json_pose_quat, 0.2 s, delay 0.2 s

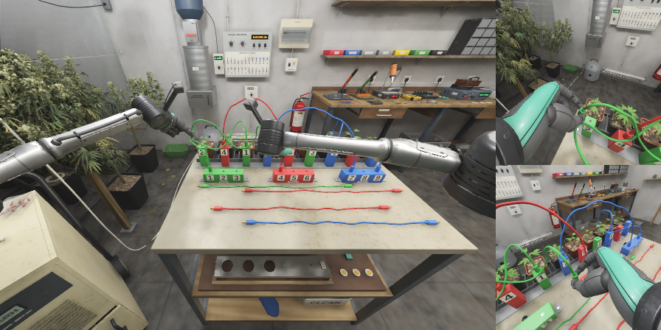R 640 -63 164, 56 33 -76, 57 -82 7, 1, tips 15 36 124, 16 59 125, 6 45 62, -10 43 56, -22 42 50. L 744 224 178, 44 -45 -77, -75 -65 -4, 0, tips 13 -37 124, 19 -59 126, 7 -45 63, -10 -43 56, -22 -42 51. Base. Head 0 28. Camera 148 0 450, 81 0 -58, 0 -100 0
{"right": {"position": [0.640, -0.063, 0.164], "rotation": [0.071, -0.891, -0.292, -0.339], "gripper": 0.001, "thumb": [0.015, 0.036, 0.124], "index": [0.016, 0.059, 0.125], "middle": [0.006, 0.045, 0.062], "ring": [-0.010, 0.043, 0.056], "little": [-0.022, 0.042, 0.050]}, "left": {"position": [0.744, 0.224, 0.178], "rotation": [0.120, 0.854, -0.398, 0.314], "gripper": 0.000, "thumb": [0.013, -0.037, 0.124], "index": [0.019, -0.059, 0.126], "middle": [0.007, -0.045, 0.063], "ring": [-0.010, -0.043, 0.056], "little": [-0.022, -0.042, 0.051]}, "base": [0.000, 0.000, 0.000], "head": [-0.001, 0.492]}

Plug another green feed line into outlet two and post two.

{"right": {"position": [0.657, -0.047, 0.146], "rotation": [0.100, -0.883, -0.256, -0.381], "gripper": 0.000, "thumb": [0.017, 0.048, 0.120], "index": [0.018, 0.047, 0.121], "middle": [0.006, 0.045, 0.063], "ring": [-0.010, 0.044, 0.055], "little": [-0.021, 0.041, 0.051]}, "left": {"position": [0.764, 0.227, 0.160], "rotation": [0.147, 0.846, -0.365, 0.360], "thumb": [0.019, -0.057, 0.116], "index": [0.020, -0.038, 0.117], "little": [-0.021, -0.042, 0.051]}}
